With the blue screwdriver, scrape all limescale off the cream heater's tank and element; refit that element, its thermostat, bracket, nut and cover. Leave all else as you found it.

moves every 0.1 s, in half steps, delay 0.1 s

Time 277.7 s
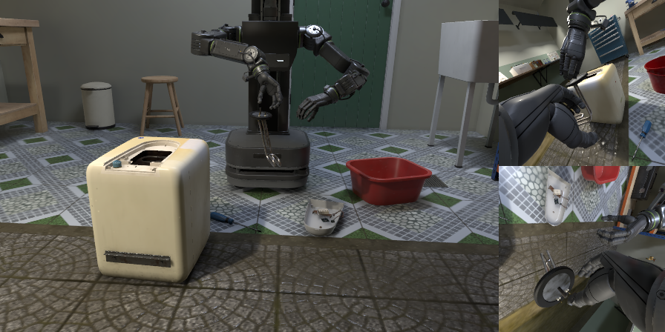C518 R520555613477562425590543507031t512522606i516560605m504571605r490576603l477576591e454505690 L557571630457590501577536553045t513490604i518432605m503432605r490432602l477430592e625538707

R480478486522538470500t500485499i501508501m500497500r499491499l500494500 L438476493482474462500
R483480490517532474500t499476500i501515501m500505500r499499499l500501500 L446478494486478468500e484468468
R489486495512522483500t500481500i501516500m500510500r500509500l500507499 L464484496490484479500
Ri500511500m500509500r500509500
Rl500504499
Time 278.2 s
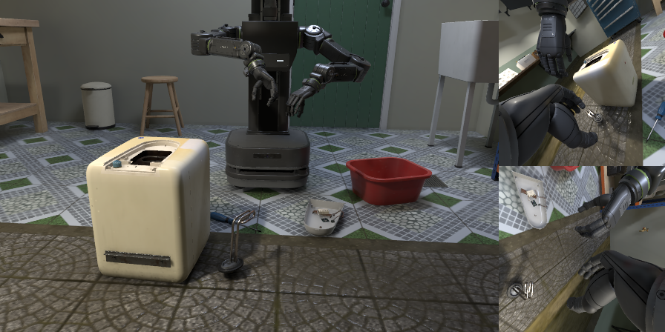C518 R516552610473575440596527490048t512510604i518570605m503570605r489571602l476574592e454505690 L547568628480597487575524562045t513490604i518432605m503432605r490432602l477430592e624531702

hold
Rt500499500
hold
hold
hold
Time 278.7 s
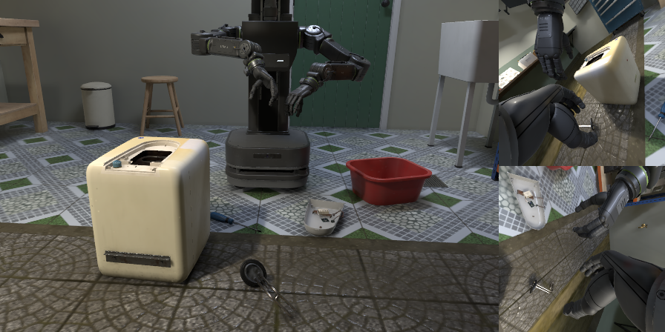C518 R516552610472576441596526488060t513503605i517576605m503575605r489576602l476577591e455505690 L546568628482597486574523563045t513490604i518432605m503432605r490432602l477430592e623531702

hold
hold
hold
hold
hold
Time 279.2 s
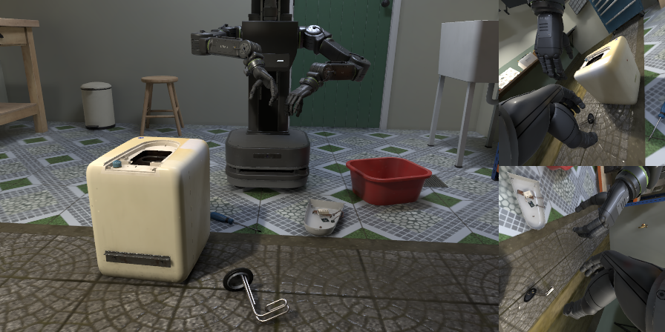C518 R516552610472576441596526489060t513503605i517576605m503575605r489576602l476577591e455505690 L546568628482597486574523563045t513490604i518432605m503432605r490432602l477430592e623531702

hold
hold
hold
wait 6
R493474509504508486500t500494500i500506500m500506500r500506500l500505498 L521504496500484504500t500497500i500501500m500501500r500502500l500502500
R486448517507514475500t500489499i500510500m500512500r500510500l500508496 L542508489499470508500t500487499i500506500m500503500
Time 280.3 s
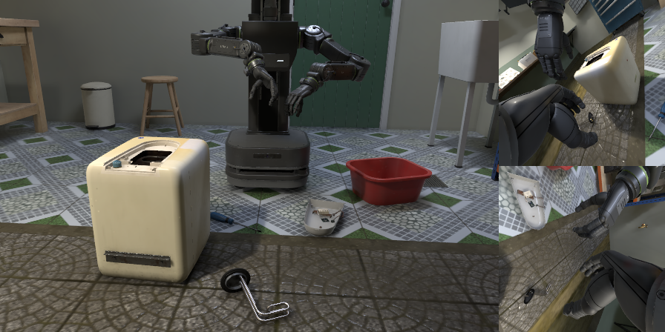C518 R516552610472576441596526489060t513503605i517576605m503575605r489576602l476577591e455505690 L546568628482597486574523563045t513490604i518432605m503432605r490432602l477430592e623531702

R479426524508520463500t500485497i500515497m500516499r500516498l500512494 L558514485499456512500t500496500i500502500m500501500
R477418528511524459500t500483494i500516493m500518495r500516496l500513492 L565514481499452512500t500487498i500507499m500504499
R477416528511524457500t499486494i500513493m500514494r500513495 L567516482498450514500t500505501i500499500m500501500
R475416527511524457500t500491495r500509495l500507495 L569516480498448514500
R475416527511524457500t500496498l500504497 L569516482498448514500m500499500
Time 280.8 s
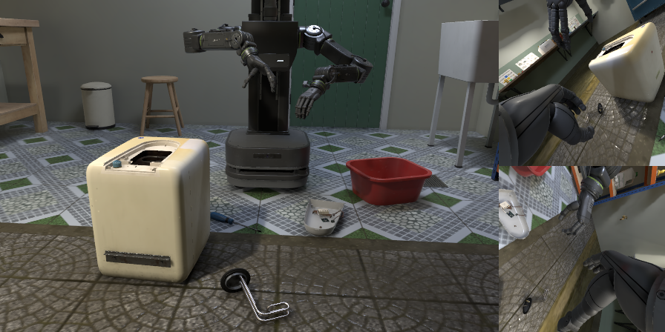C518 R513540614483584449597506478081t513483600i517595601m503596601r489595599l476592583e446503693 L556570625480596481554527579030t513479603i518437605m503436605r490434602l477432592e628534707

R475416527511524457500l500503497e448486528 L569516482498448514500m500499500
R475416527511524457500e450484528 L569516482499448512500
R477416528511524455500 L569516482499448512500
R477418528511524457500 L569518482499448512500
R477416528511524455500l499503498 L567516480498448514500
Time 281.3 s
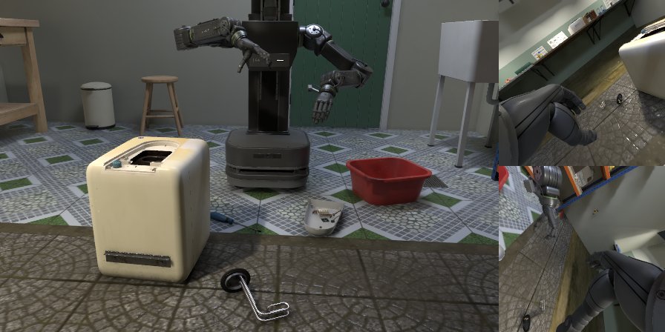C518 R509525620500590456590481462081t513480598i518599598m503600599r489600596l477594581e435500698 L569573621479594473522531592040t513487605i518434605m503434605r490434602l477432592e630539714

R476416529511524457500 L567516480498448514500
R474418529511524457500 L567516482498448514500
R474418529511524457500 L567516482499448512500
R474418529511524457500 L567518482499448512500
R476418529511524457500e466488530 L567518482499448512500
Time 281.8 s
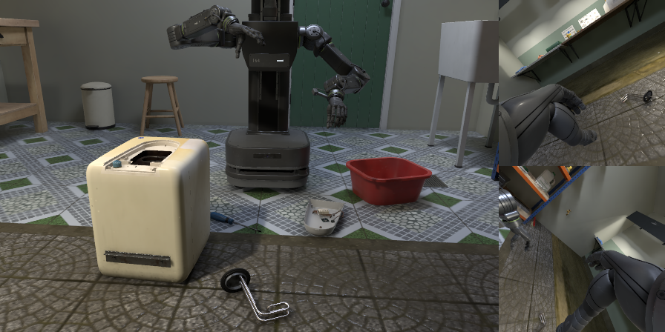C518 R505509625520590461574460446081t513479598i518599598m503600599r489600596l476597579e428499704 L582576617480592466486532594040t513487605i518434605m503434605r490434602l477432592e628546718

R476418529511524457500e466486532 L567516482499448512500
R476420529511524457500 L567516482499448512500
R476418529511524455500 L567516480498448514500
R476420529511524455500 L567516480498448514500e473514489
R479424528511524459500 L567518482500448514500
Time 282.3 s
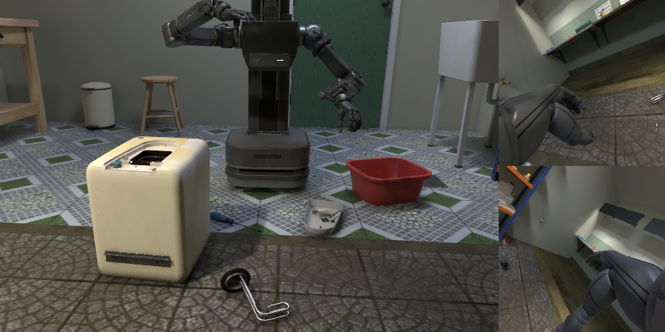C518 R501493630539584463550446432081t513479598i518599598m503600599r489600596l476597579e421496710 L595580612485590459453530583040t513487605i518434605m503434605r490434602l477432592e623550719

R483444522507518471500 L567516482501448512500
R490466513504510482500 L563516481501452512500
L546510487499464508500
hold
hold
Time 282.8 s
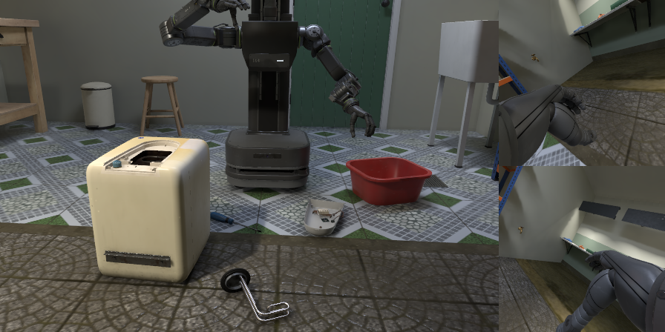C518 R498483634551577462532442425081t513479598i518599598m503600599r489600596l476597579e418495713 L608583608491589455426524563040t513487605i518434605m503434605r490434602l477432592e618552716

hold
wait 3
L500498500
R502500504
hold
hold
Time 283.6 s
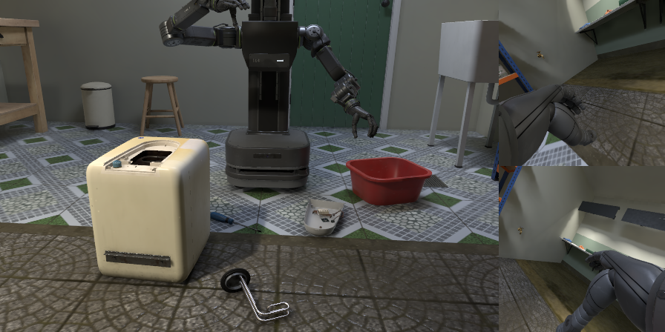C518 R498483634551577462531442425081t513479598i518599598m503600599r489600596l476597579e418495713 L609583608493589455424524560040t513487605i518434605m503434605r490434602l477432592e617552715

hold
hold
B503500497
B511499488
B522497474
B533495460
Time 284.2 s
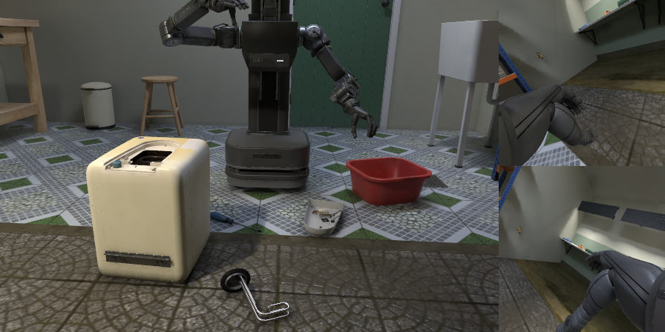C518 R496482633550577461530442424081t513479598i518599598m503600599r489600596l476597579e417495713 L607583605492589455425524561040t513487605i518434605m503434605r490434602l477432592e616552712

B543493448
B552491439
B558490433
B560489429
L500498502 B561489428
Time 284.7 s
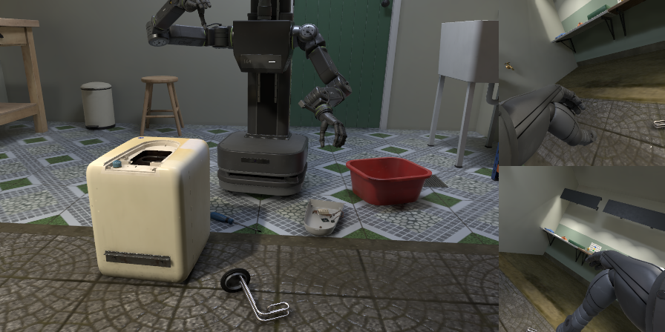C518 R463483619542577452515442420081t513479598i518599598m503600599r489600596l476597579e401495713 L566584571483589457438524574040t513487605i518434605m503434605r490434602l477432592e596552674

B559489429
B555490434
B549491442
B540493452
B530495464
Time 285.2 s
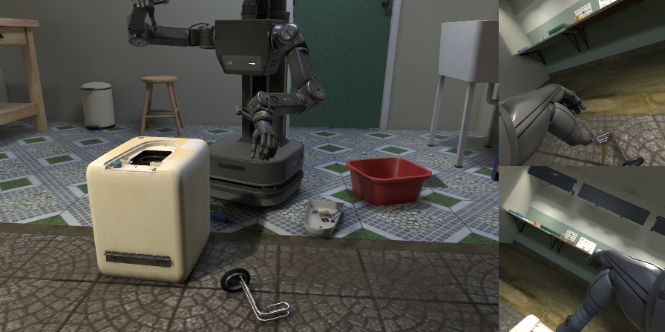C518 R417483611529577443495442419081t513479598i518599598m503600599r489600596l476597579e380495718 L506584539474589463458524587040t513487605i518434605m503434605r490434602l477432592e560552632

B519498478
R504496502 B508500493
B505504509
B508510522
B511512526
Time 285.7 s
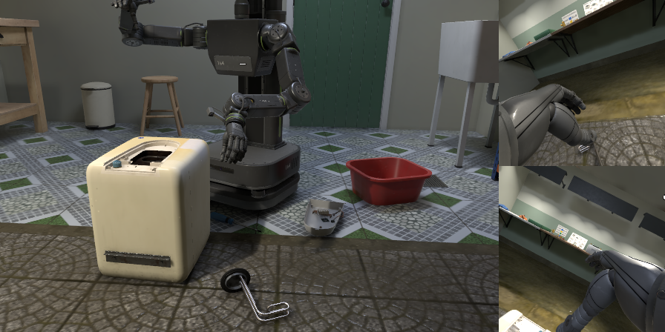C518 R405483610525577441490442419081t513479598i518599598m503600599r489600596l476597579e374495719 L488583532471589464463525590040t513487605i518434605m503434605r490434602l477432592e548552621

B508508518
hold
hold
hold
hold
